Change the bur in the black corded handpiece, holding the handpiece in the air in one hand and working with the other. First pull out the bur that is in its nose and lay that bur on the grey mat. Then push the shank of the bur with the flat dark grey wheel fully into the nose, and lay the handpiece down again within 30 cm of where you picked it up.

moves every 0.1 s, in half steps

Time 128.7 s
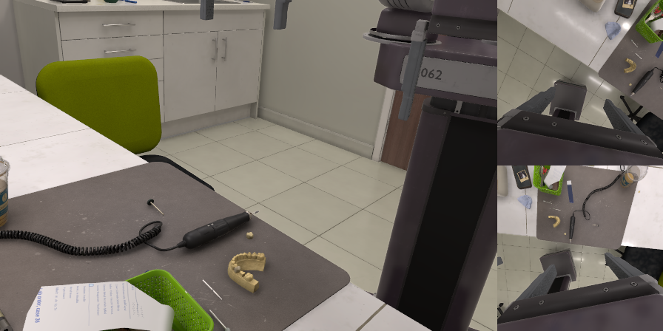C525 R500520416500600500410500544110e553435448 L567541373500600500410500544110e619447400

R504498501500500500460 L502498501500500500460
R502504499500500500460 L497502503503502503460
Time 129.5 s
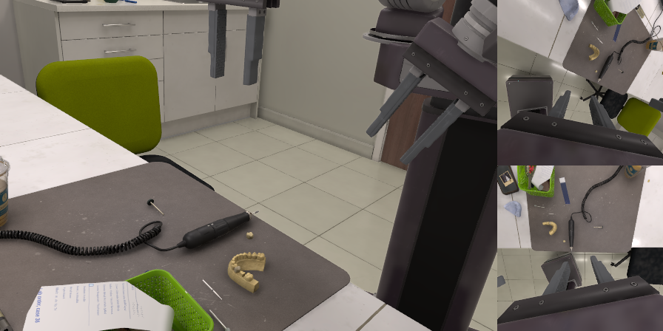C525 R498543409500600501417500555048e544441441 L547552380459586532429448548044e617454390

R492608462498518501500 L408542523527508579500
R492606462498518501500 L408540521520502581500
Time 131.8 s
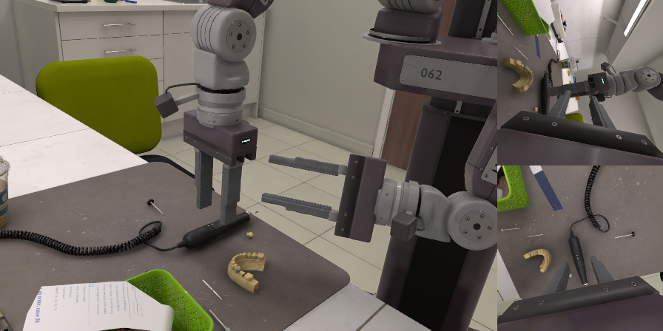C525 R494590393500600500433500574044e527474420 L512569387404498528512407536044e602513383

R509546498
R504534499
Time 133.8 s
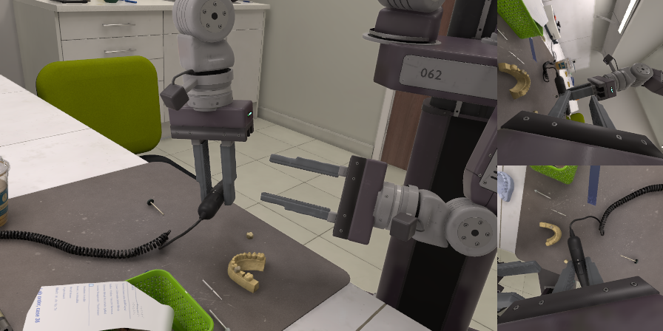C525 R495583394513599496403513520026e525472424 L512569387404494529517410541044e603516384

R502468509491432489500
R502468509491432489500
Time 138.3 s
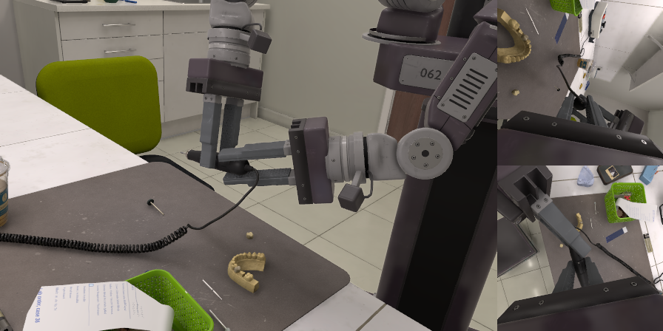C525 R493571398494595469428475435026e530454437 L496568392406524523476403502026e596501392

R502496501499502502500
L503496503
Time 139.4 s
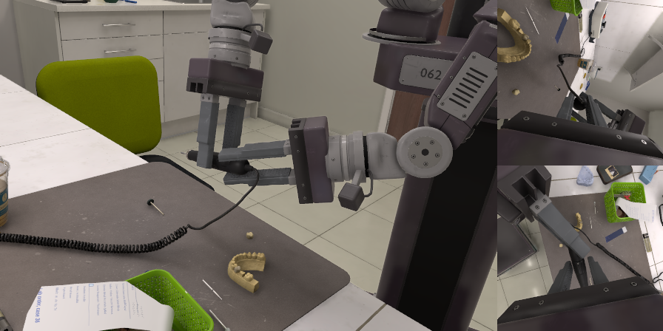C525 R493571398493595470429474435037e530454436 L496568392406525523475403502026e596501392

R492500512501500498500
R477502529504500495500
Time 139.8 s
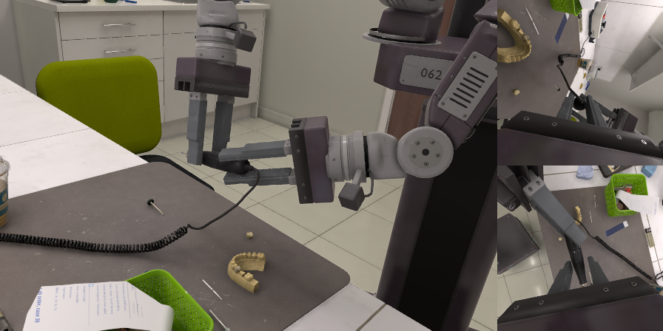C525 R488572403497596472428479434037e526457439 L496568392406524523475403502026e596501392

R446508563509498490500
R458506550507498492500
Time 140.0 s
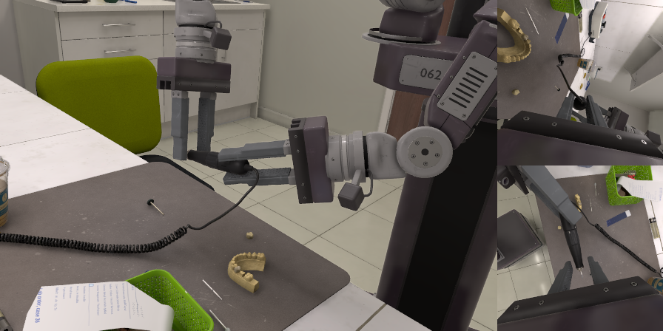C525 R481573410502597475428484433037e522460442 L496568392406525523475403502026e596501392

R477502529505498497500
R492498512
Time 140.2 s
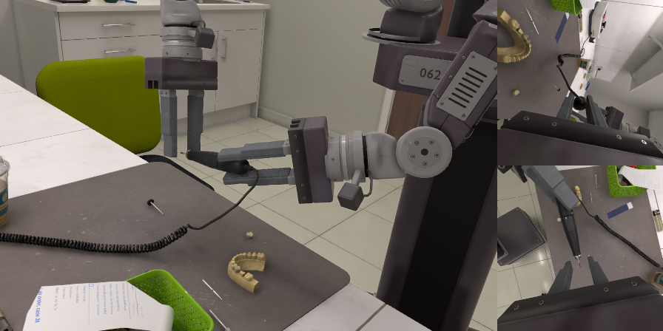C525 R478574413504597477428486432037e520463444 L496568392406525523475403502026e596501392

R501498502502500501500
hold
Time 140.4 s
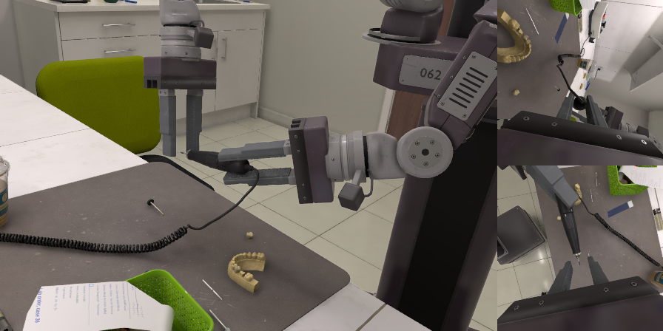C525 R478574414504597477428487432037e520463444 L496568392406524523475403502026e596501392

hold
hold
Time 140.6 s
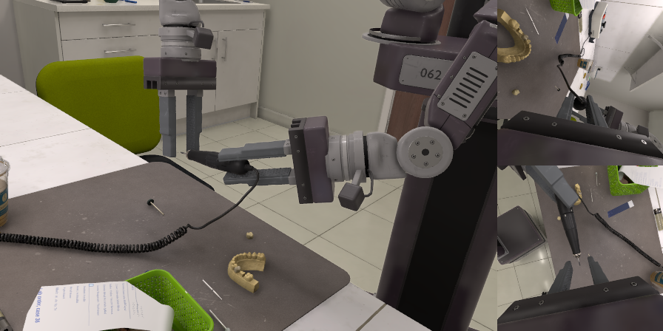C525 R478574414504597478428487432037e520463444 L496568392406524523475403502026e596501392

hold
hold
R504496501498500499478
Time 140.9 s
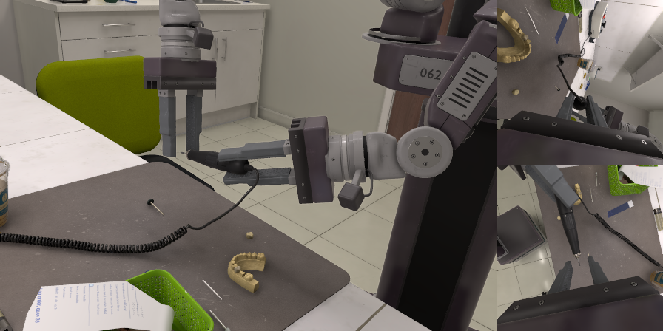C525 R478574414504597477428487432037e520463444 L496568392406524523475403502026e596501392

R504498501498500499464
R504498501
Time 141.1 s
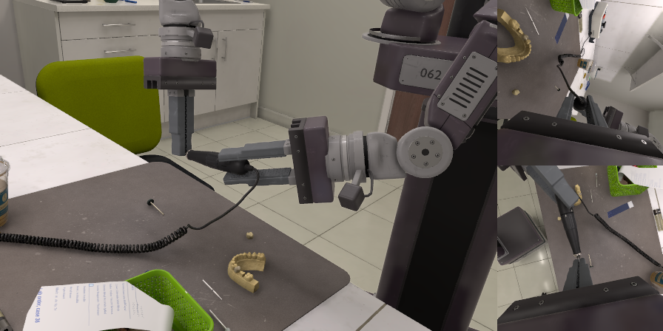C525 R478574414504597477428487432002e519463444 L496568392406525523475403502026e596501392

hold
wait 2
R498498506
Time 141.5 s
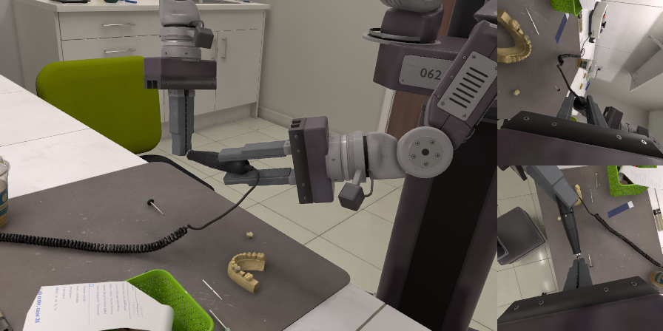C525 R478574414504597477428487432002e519463444 L496568392406525523475403502026e596501392

R490502512
R480504523
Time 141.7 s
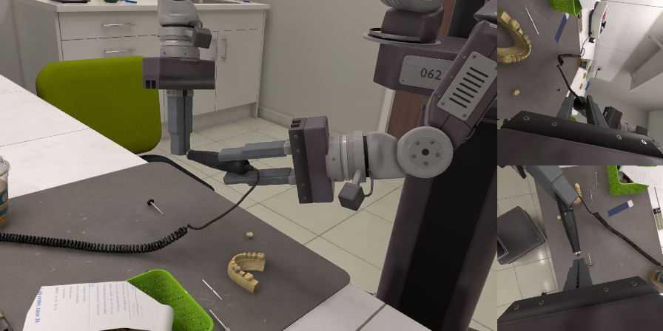C525 R477574415504597477428487432001e519464445 L496568392406524523475403502026e596501392

R474506532
R477506527500502500500
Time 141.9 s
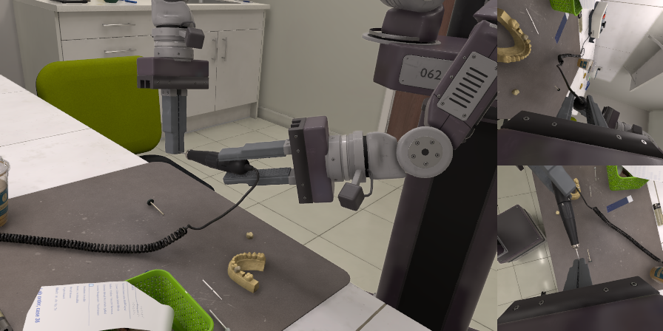C525 R474575418504597477428487432001e517466446 L496568392406524523475403502026e596501392

R484504518500506500500
R488508511502524499500
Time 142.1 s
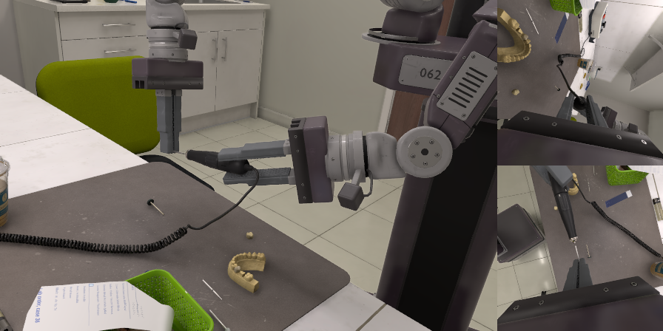C525 R472576420504597477427487433002e516467448 L496568392406525523475403502026e596501392

R488514507505544497500
R484522506508564494500
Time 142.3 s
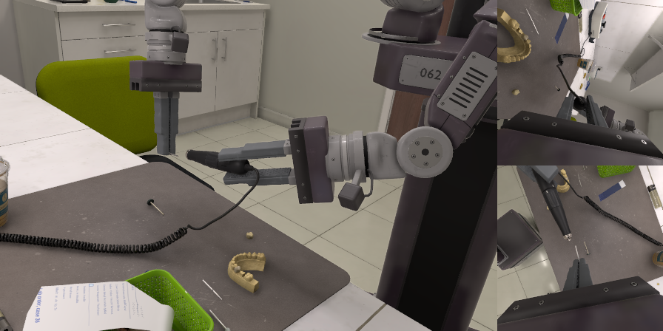C525 R470577421502597478417489445002e515468447 L496568392406524523475403502026e596501392

R479528506509580492500
R477530508509586492500
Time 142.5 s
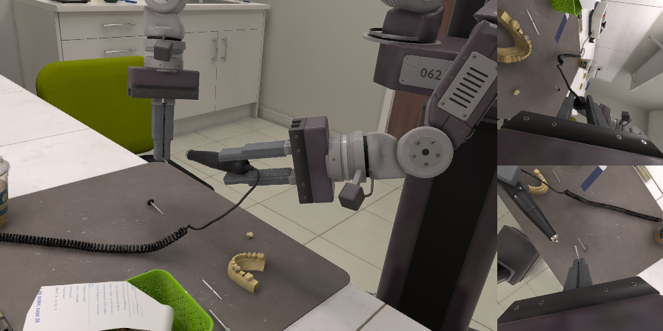C525 R468581421499598481405493471002e514471446 L496568392406524523475403502026e596501392

R479530508511588493500
R479530508511588493500
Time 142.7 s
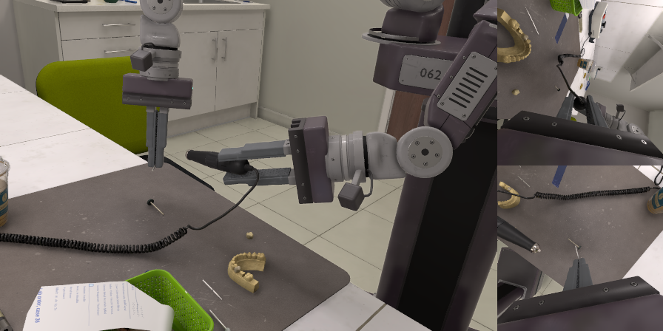C525 R465584422497599485400497503002e513474445 L496568392406525523475403502026e596501392

R479528508511588493500
R481528507509586492500
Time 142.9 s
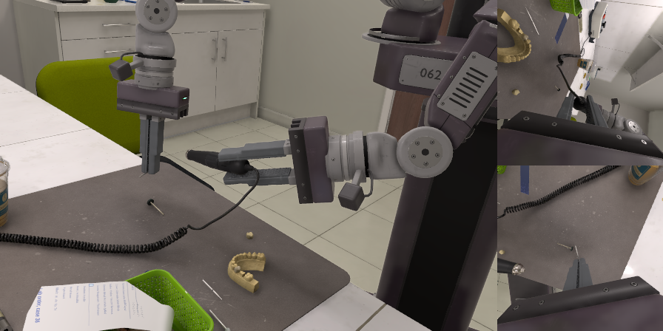C525 R462588423496599490406500534002e512478443 L496568392406524523475403502026e596501392

R483526507508578494500
R490526505506558495500
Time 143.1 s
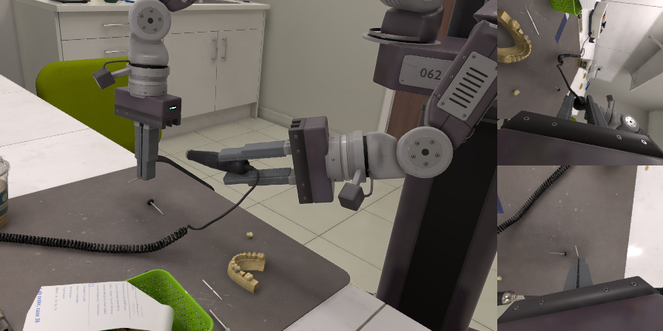C525 R460591423497600495420500560002e511483442 L496568392406525523475403502026e596501392

R495526503504536499500
R499524502502516501500
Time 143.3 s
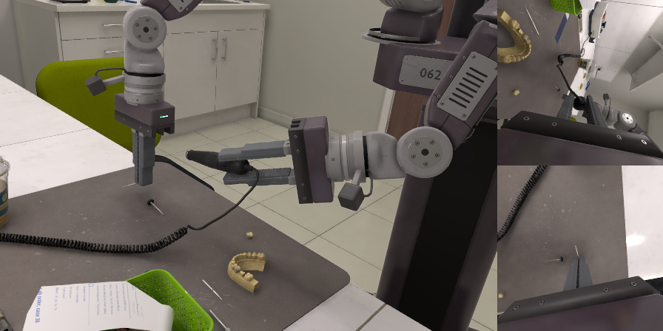C525 R459594424497600497430500571002e510487442 L496568392406525523475403502026e596501392

R501522502
R503514503
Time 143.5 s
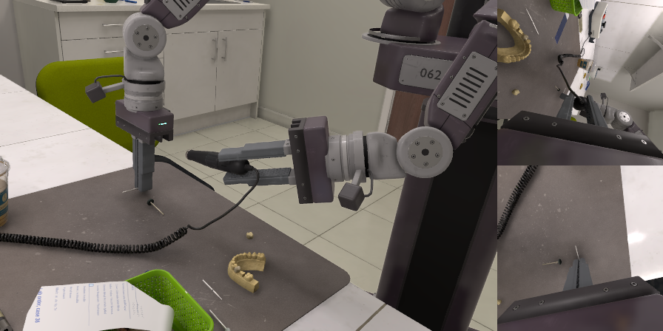C525 R459597424497600497431500572002e510490441 L496568392406524523475403502026e596501392

R502506501
hold
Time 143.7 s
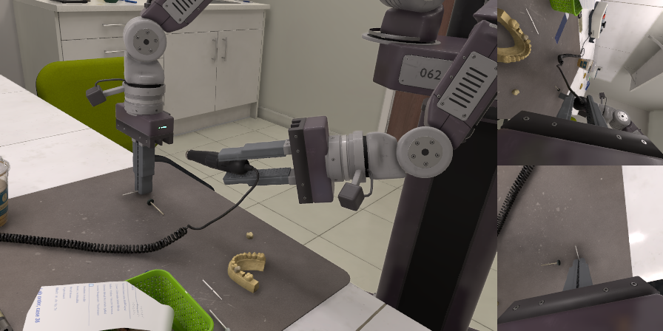C525 R459598424497600497431500572002e510491441 L496568392406524523475403502026e596501392

hold
hold
R504496501500500500518
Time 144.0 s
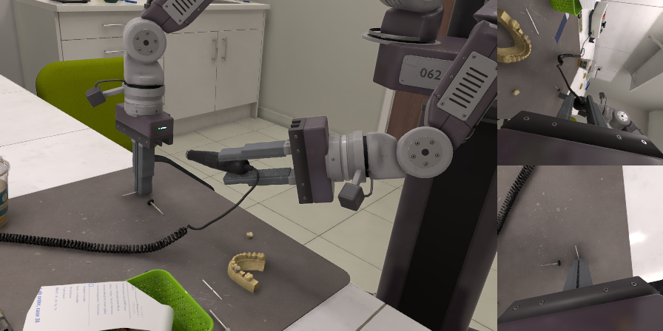C525 R459598424497600497431500572002e510491441 L496568392406524523475403502026e596501392

hold
hold
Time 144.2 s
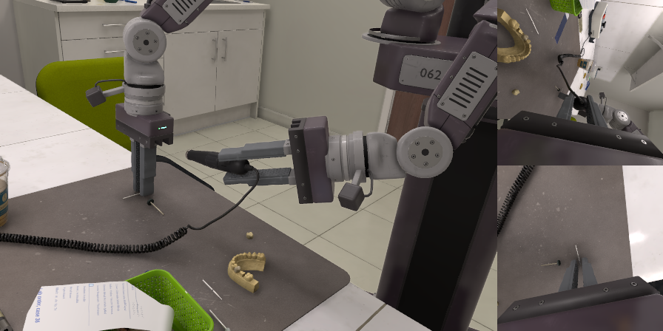C525 R459598424497600497431500572020e510491441 L496568392406524523475403502026e596501392

hold
R502488501500502500500
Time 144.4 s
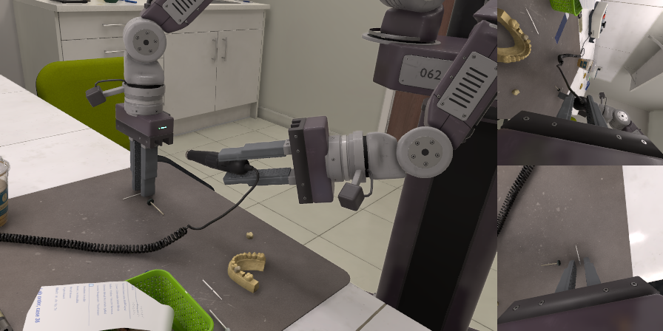C525 R459598424497600497431500572020e510491441 L496568392406524523475403502026e596501392

R504472499500506500500
R507466498500520500500
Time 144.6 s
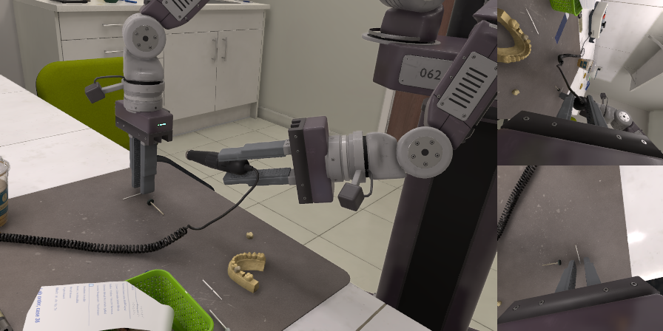C525 R459596424497600497432500574020e510489441 L496568392406524523475403502026e596501392

R509472492500544500500
R510484486501566498500
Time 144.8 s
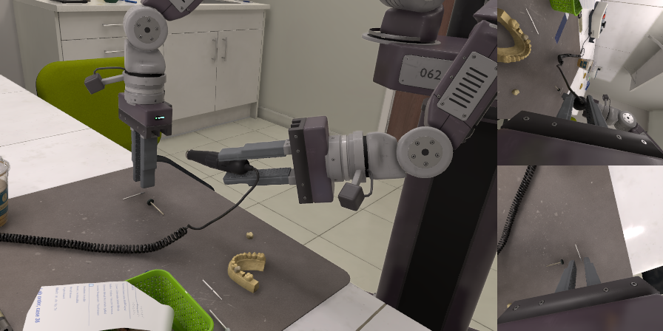C525 R460593423496600498444500583020e511486441 L496568392406524523475403502026e596501392

R513490483499582498500
R513494483499592498500
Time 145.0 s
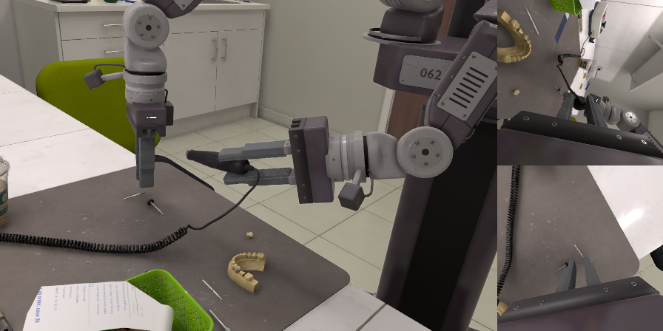C525 R461592421497600498471501596020e512485439 L496568392406524523475403502026e596501392

R513492483499594498500
R516492482499594498500
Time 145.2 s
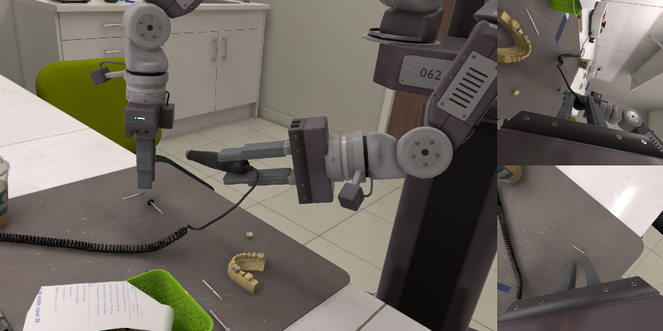C525 R462591419497600499505501600020e512485438 L496568392406524523475403502026e596501392

R516492482499594498500
R516494482499590496500
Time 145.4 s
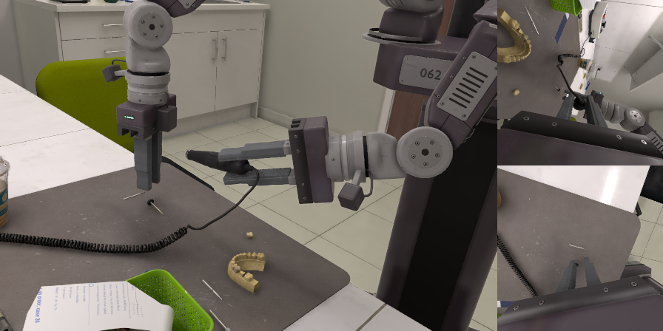C525 R463591417498600500539501592020e513485437 L496568392406524523475403502026e596501392

R513494483499584498500
R510494488501566498500
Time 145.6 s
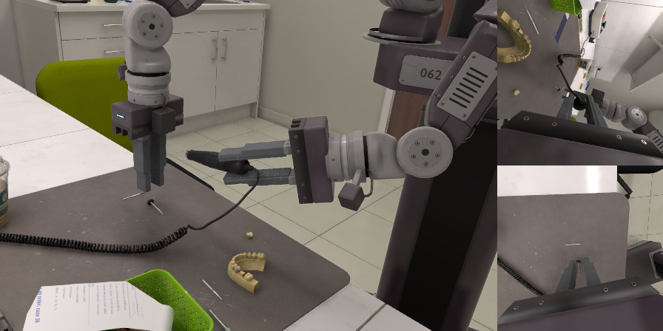C525 R465591415499600500566500575020e513485436 L496568392406524523475403502026e596501392

R506494493501540498500
R505496497500520500500
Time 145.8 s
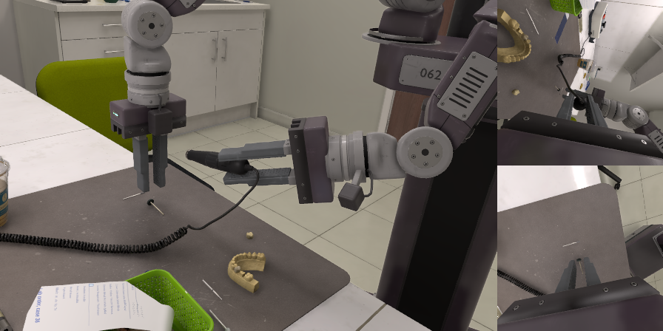C525 R465590414500600500577500563020e513485435 L496568392406524523475403502026e596501392

R504498499
hold
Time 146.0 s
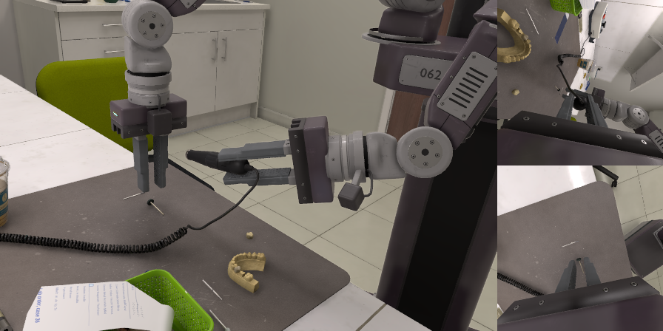C525 R465590414500600500579500561020e513485435 L496568392406524523475403502026e596501392

hold
R502518499500494500500
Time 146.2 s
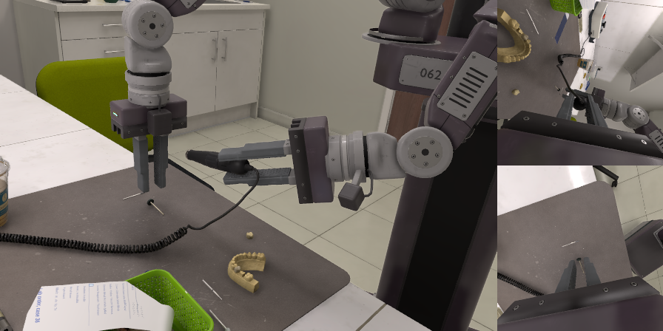C525 R465590414500600500579500561020e513485435 L496568392406524523475403502026e596501392

R501536498498490499500
R499538498498492501500
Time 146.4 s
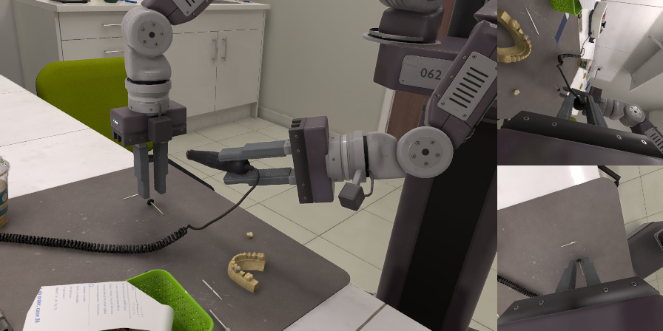C525 R465594414501600500577500564020e513489435 L496568392406524523475403502026e596501392

R500528500
R504514501
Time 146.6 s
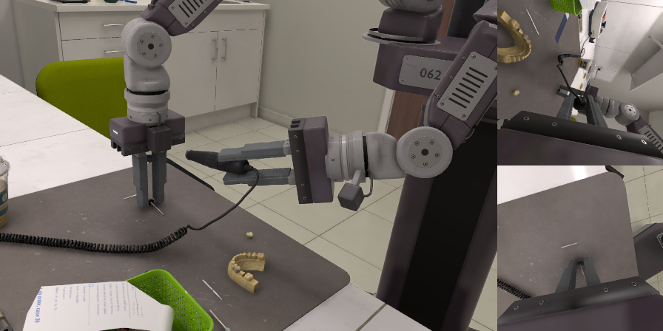C525 R465598413500600499576500565020e512492435 L496568392406525523475403502026e596501392

hold
hold
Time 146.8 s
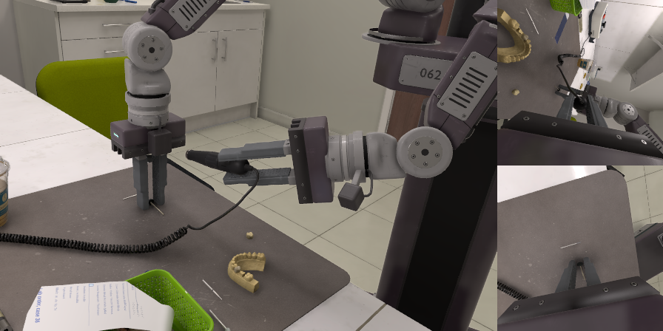C525 R465599413500600499576501565020e512492435 L496568392406524523475403502026e596501392

hold
R502496501500500500480
hold
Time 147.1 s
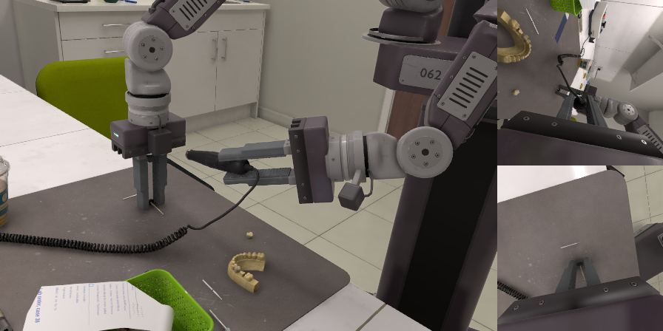C525 R465598413500600499576501565020e512492435 L496568392406524523475403502026e596501392

hold
hold
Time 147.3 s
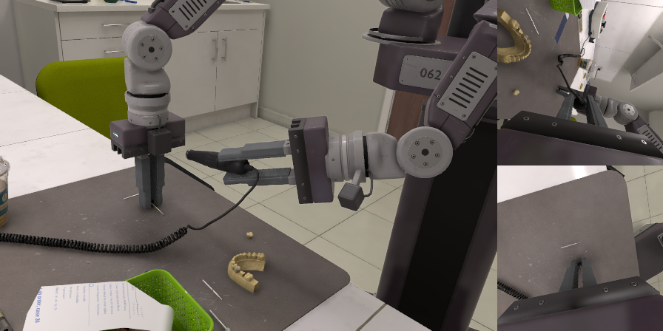C525 R465598413500600499576500565011e512492435 L496568392406524523475403502026e596501392

hold
hold
R507472506499500498500
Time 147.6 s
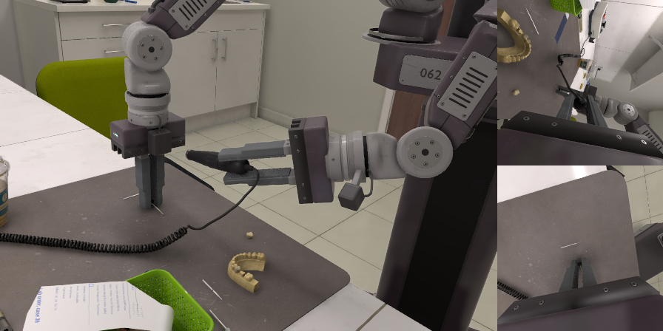C525 R465598413500600499576500565011e512492435 L496568392406524523475403502026e596501392

R511446514493502494500
R521426527484508485500
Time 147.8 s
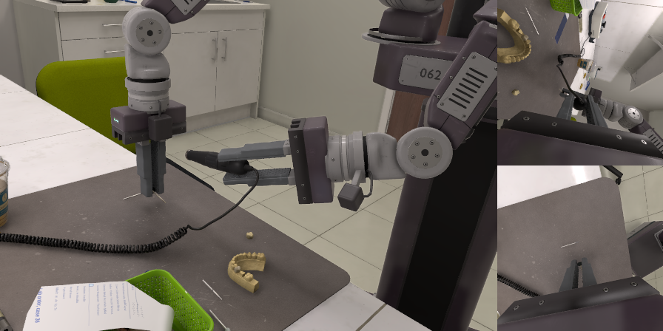C525 R466591415503600496577500564011e512487436 L496568392406524523475403502026e596501392

R530418538476512476500
R532424539472510475500
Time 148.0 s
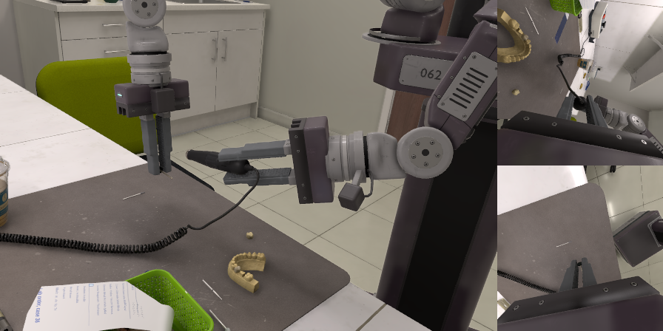C525 R469583419511598486580500560011e512480442 L496568392406524523475403502026e596501392

R530438532475508478500
R527462514486506485500
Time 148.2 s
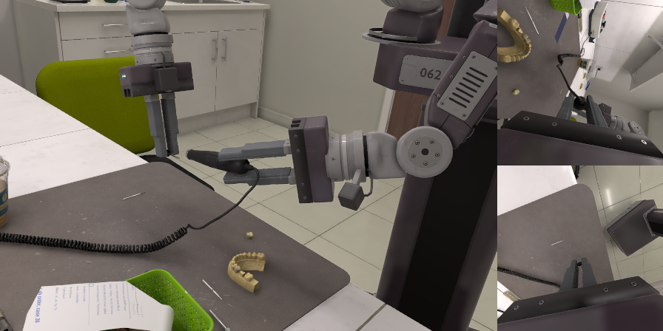C525 R472577422517596478582499558011e512476448 L496568392406524523475403502026e596501392

R522482496
R516492490
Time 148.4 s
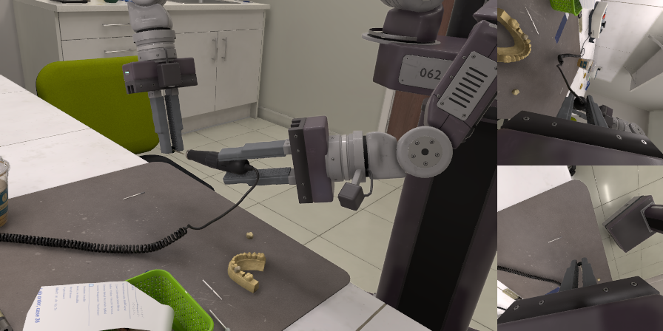C525 R473576421519595477582498557011e512475449 L496568392406524523475403502026e596501392

R510494495
hold
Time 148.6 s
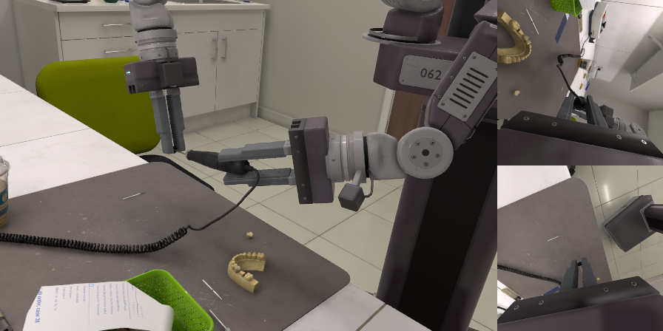C525 R474576421519595477582498557011e513474448 L496568392406524523475403502026e596501392

hold
R502498501
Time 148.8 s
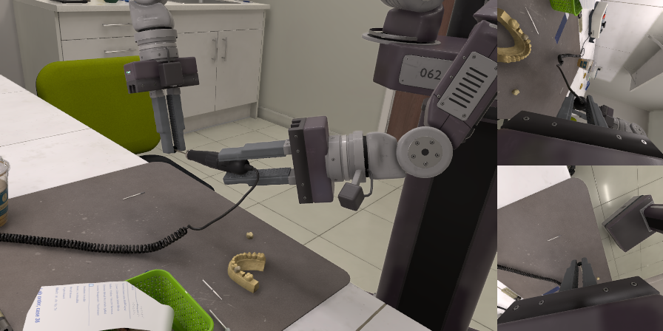C525 R474576421519595477582498557011e513474448 L496568392406524523475403502026e596501392

hold
hold
hold
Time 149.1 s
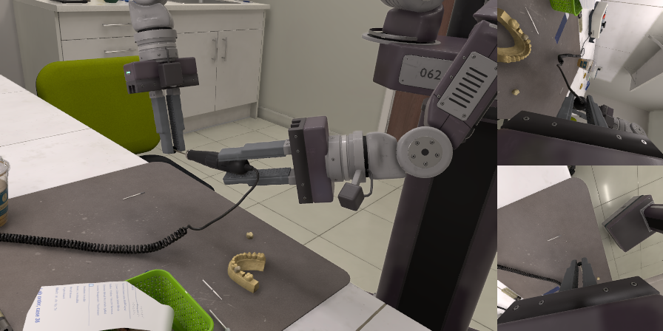C525 R474576421519595477582498558011e513474448 L496568392406524523475403502026e596501392

hold
R502496499
R502494494
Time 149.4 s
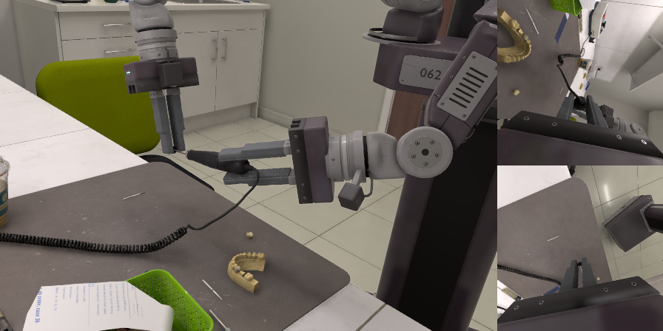C525 R474576421519595477582498558011e513474448 L496568392406524523475403502026e596501392

R504494493
R506494495
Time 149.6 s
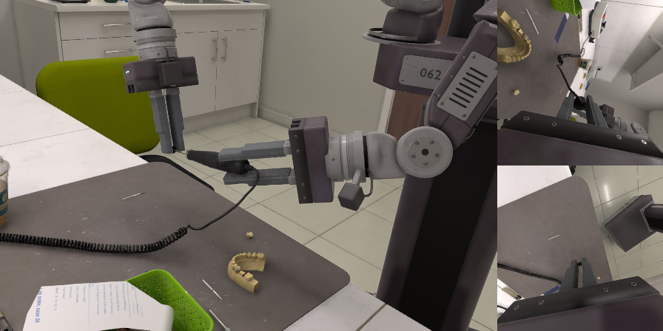C525 R474575420519595477582498558011e513474448 L496568392406524523475403502026e596501392

R507496498
hold
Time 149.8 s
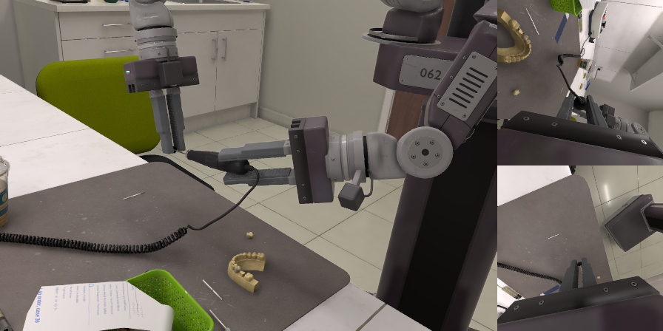C525 R474575419519595477582498558011e513474447 L496568392406524523475403502026e596501392

R506498500
R506500500
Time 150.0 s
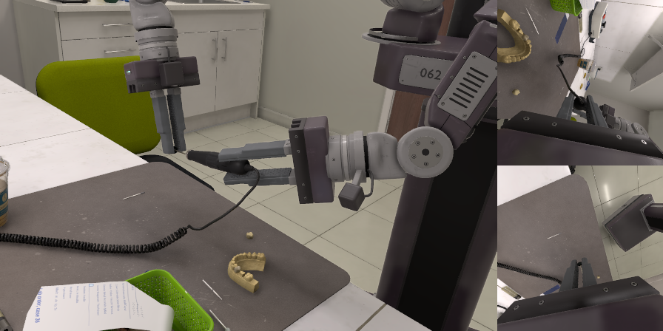C525 R474575419519596477582498557011e513473447 L496568392406525523475403502026e596501392

R504496499
R504492501
